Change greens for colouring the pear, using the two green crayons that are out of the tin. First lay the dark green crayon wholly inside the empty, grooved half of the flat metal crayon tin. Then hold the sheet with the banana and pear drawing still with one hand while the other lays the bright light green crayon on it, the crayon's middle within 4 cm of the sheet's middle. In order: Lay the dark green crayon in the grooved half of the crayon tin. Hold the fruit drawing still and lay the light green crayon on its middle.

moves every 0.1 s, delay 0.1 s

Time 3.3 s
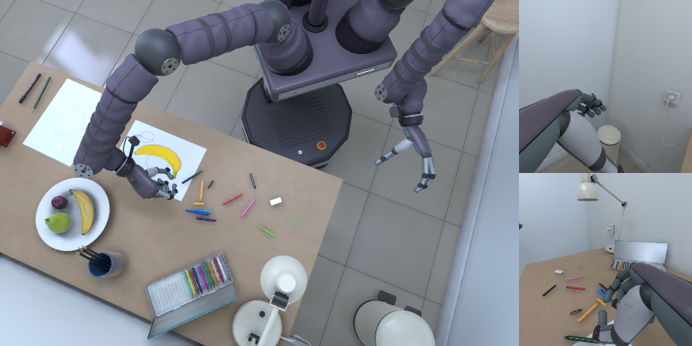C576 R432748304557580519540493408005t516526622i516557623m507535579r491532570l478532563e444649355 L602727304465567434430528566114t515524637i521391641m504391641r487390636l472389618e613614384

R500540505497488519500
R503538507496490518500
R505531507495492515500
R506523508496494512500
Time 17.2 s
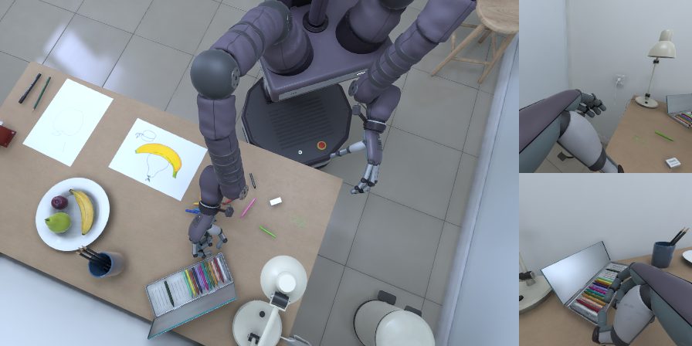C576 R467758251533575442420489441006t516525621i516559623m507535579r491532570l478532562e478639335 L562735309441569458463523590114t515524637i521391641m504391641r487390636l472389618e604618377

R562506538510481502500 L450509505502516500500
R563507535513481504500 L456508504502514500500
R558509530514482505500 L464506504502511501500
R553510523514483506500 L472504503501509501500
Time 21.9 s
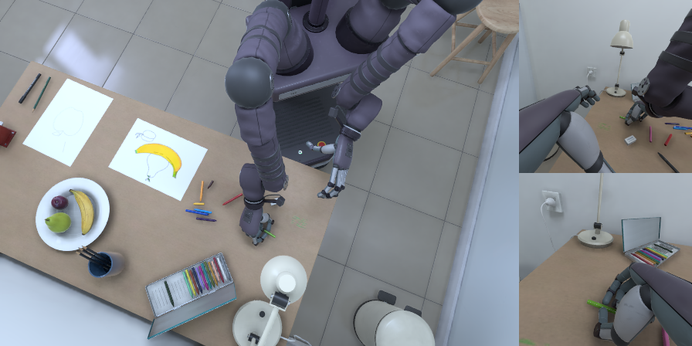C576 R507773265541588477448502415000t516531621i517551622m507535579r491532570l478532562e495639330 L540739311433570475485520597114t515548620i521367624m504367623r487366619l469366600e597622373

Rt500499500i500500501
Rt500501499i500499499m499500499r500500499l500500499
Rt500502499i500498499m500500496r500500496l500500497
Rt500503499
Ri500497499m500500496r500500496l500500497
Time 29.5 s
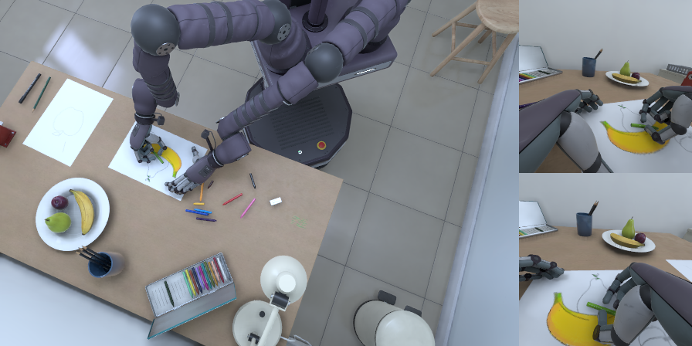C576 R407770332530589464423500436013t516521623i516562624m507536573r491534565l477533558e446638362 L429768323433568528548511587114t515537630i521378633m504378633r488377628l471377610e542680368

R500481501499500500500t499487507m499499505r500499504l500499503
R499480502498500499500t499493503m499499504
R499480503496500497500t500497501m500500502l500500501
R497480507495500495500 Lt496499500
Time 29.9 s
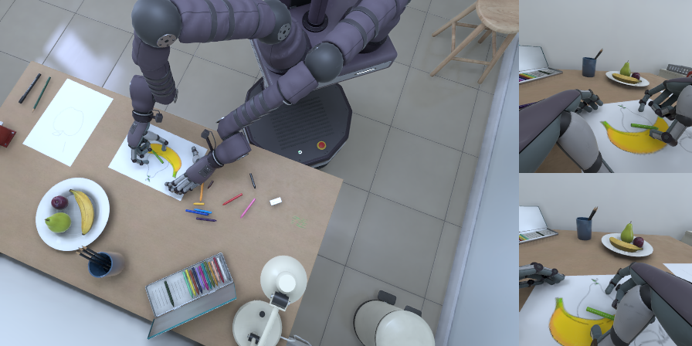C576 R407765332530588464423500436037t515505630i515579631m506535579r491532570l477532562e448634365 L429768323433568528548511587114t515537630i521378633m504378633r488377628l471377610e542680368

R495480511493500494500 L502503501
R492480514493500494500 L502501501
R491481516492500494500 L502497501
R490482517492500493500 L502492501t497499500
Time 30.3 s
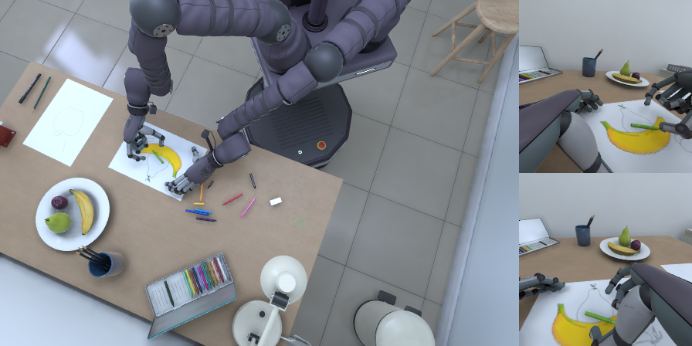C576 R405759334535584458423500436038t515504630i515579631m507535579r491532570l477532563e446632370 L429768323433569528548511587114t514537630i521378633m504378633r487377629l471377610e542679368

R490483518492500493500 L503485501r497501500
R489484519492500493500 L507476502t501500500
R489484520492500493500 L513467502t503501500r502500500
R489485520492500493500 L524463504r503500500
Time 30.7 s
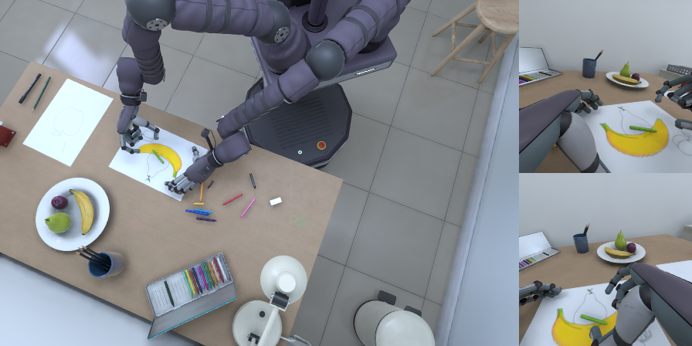C576 R402754338540578452423500436038t515504630i515579631m507535579r491532570l477532563e444633373 L430765323433569528548511587114t512536630i521378633m504378633r484378629l471377610e543676368

R489486520492500494500 L534462504e525451494
R490488518493500494500 L538467505r502500500e527455494
R492490515494500495500 L535473505e526463495
R495493510 L525483504e519477496
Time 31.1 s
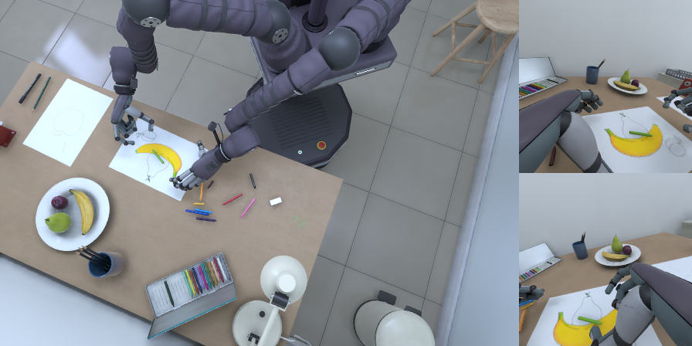C576 R399749345546570445423500436038t515504630i515579631m507535579r491532570l477532563e440636377 L440753324433569528547511587114t515537630i521378633m504378633r487377629l471377610e552658366

Le511489497
R499498503
hold
hold
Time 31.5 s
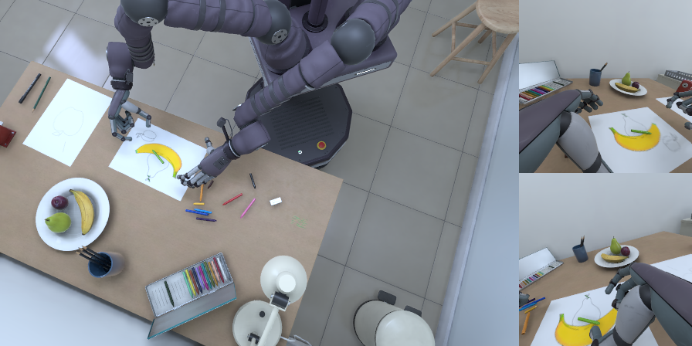C576 R398748346548567443423500436038t515504630i515579631m507535579r491532570l477532563e439636378 L444750325433569528547511587114t515537630i521378633m504378633r488377629l471377610e554655366

hold
hold
hold
hold
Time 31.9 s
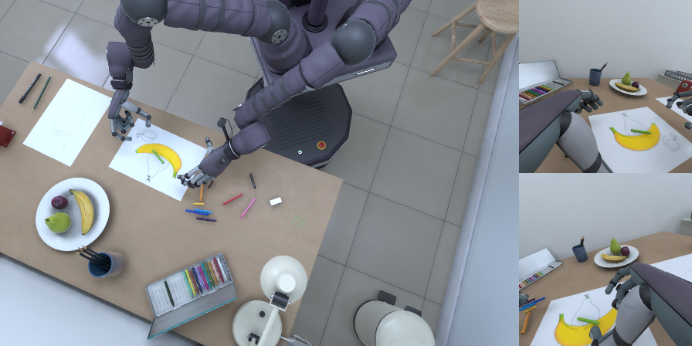C576 R398748347547567443423500436038t515504630i515579631m507535579r491532570l477532563e439637378 L444750325433569528548511587114t515537630i521378633m504378633r488377629l471377610e555655365

hold
hold
hold
hold
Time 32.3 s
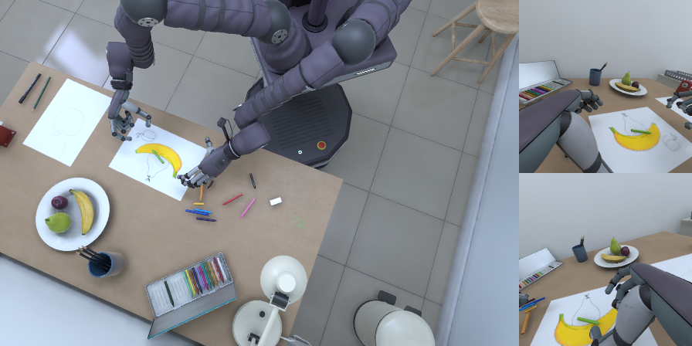C576 R398748347547567443423500436038t515504630i515579631m507535579r491532570l477532563e439637378 L444750325433569528548511587114t515537630i521378633m504378633r488377629l471377610e555655365

hold
hold
hold
hold
L501499501
done
